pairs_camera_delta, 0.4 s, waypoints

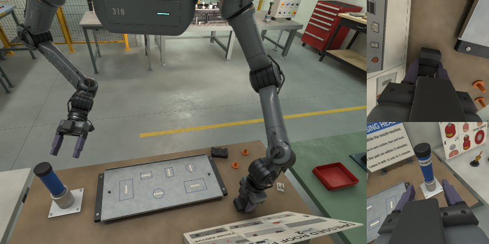R -433 115 712, -11 92 -37, -99 -10 4, 72. L 246 318 768, -5 75 66, -26 -64 72, 44. Base. Camera 758, 5 -75 -66

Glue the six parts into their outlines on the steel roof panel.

R: position x=+0 y=+0 z=+0 | L: position x=-9 y=-37 z=-31 rotation rx=+0.0 ry=-2.6 rz=-2.4 grip=-10 | base forward=+0 left=+0 turn_left=+0.0
